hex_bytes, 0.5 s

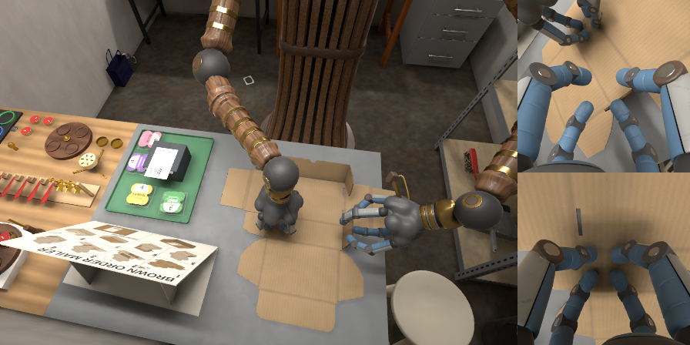R 29 842 320, 0 100 0, 57 0 -82, 30, tips 0 -25 179, 25 1 179, 0 25 179, -25 0 179. L 231 760 266, -72 68 13, 18 0 98, 50, tips 0 35 179, 35 0 179, 0 -35 179, -27 -1 176. Base. Camera 862, -3 86 50, 100 4 0

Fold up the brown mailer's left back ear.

800800800800800800D548008008008008008008008008007F380D7F88EE7FCBD38005967FFBE48008008008008008008008008007AE80581B7FF7FE801
